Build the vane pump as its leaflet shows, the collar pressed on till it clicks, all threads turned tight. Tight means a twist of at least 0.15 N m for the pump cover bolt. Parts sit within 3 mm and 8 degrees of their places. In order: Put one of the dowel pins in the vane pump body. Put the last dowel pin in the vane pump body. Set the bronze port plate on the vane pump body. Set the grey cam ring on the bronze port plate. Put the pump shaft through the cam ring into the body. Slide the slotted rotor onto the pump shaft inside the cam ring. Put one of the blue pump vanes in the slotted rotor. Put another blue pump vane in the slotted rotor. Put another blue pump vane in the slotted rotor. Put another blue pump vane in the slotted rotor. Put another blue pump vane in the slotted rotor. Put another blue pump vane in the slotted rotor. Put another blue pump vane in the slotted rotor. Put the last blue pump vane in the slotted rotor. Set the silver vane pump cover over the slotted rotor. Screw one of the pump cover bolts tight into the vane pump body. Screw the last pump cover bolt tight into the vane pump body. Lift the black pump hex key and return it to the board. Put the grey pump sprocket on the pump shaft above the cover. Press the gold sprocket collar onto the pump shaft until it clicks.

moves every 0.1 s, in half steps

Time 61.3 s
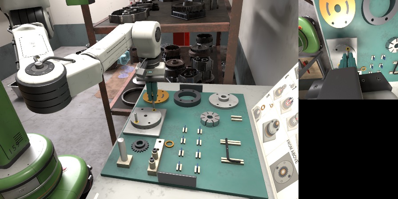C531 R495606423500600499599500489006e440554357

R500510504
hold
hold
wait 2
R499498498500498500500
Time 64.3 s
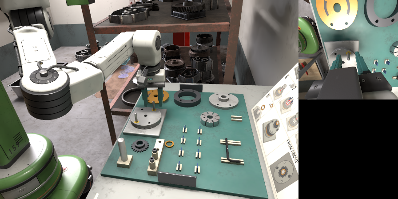C531 R495613423500600500599500490048e439558357

hold
hold
R500490500
R500476500
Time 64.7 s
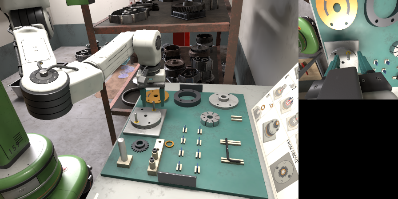C531 R495612423500600500599500490056e440558357

R499466503494514501500
R499464512484536504500e547446512
R499474523474558511500e581420530
R499488532468578517500e605404554
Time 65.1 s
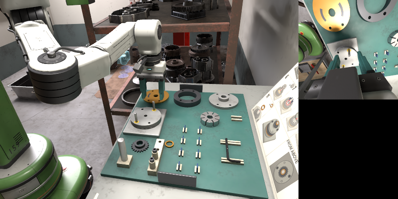C531 R495605426496599490594501467056e449547360

R496502540467588524500e609406572
R495506547468592530500
R494508553473592534500
R494512557481592537500e558506560
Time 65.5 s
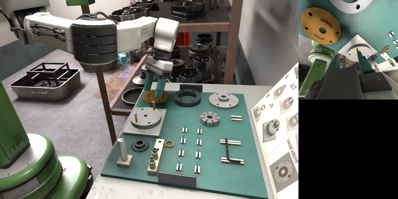C531 R494607435465592480554502416056e469536376

R494514557486590539500e539514545
R495514559494588541500e521534527
R495520552499578537500e506546511
R500528538503562528500e496546500
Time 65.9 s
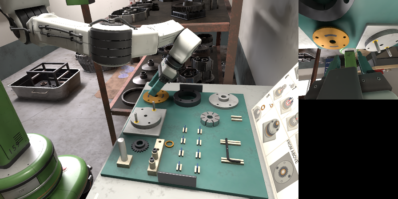C531 R492610447436576506494503400056e474542383

R500530522505540518500e495536498
R498530510e495526498
R499526503501504502500
R500520500
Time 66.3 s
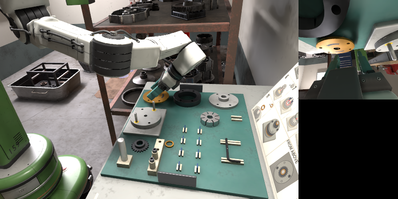C531 R492616450432570519476503403056e473548383

R500514500
hold
hold
hold
hold
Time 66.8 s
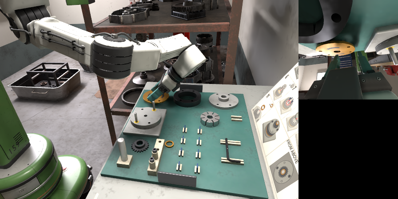C531 R492618450432571519476503403056e473549383

hold
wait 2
R499506498
R499512498
R499514498
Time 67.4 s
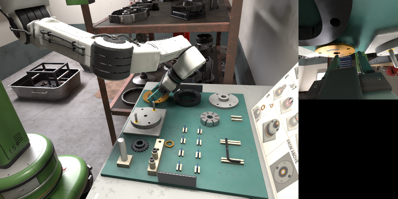C531 R492620450432570519476504403056e473550383

R500512500
R500508500
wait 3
R498500501500500500460
R498500501500500500460
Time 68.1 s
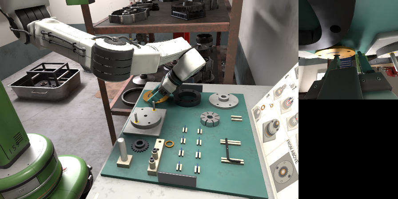C531 R492621450432571519476504403056e473551383

R500500500500500500460
hold
R500498500
R500498500500500500460
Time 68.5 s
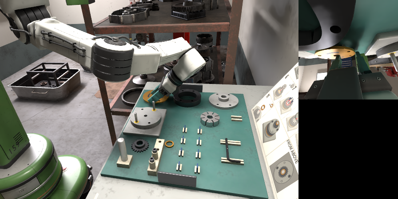C531 R492621450432571519476504403046e473551383

R500498500500500500490
R500500500500500500490
R500492500500500500490
R500478500
R500458500
R500444500
